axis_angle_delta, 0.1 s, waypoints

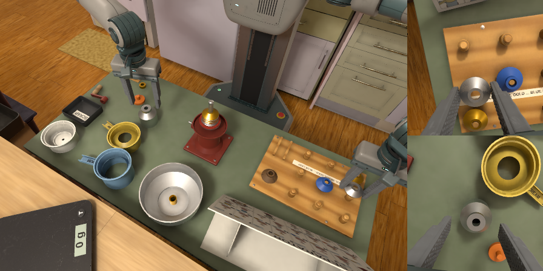R 562 -171 93, 0 0 -100, 35 -94 0, 76. L 505 501 61, 0 0 -100, 1 -100 0, 50. Base. Camera 970 275 716, -51 -28 -82, -50 87 2

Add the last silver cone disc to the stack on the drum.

right position: 0.0 -0.1 -0.1; rotation: 0.93 0.36 -0.09 0.1
left position: 0.2 -3.9 5.4; rotation: -0.11 -0.44 0.89 0.4; gripper: 4.4
base: 0.0 0.0 0.0
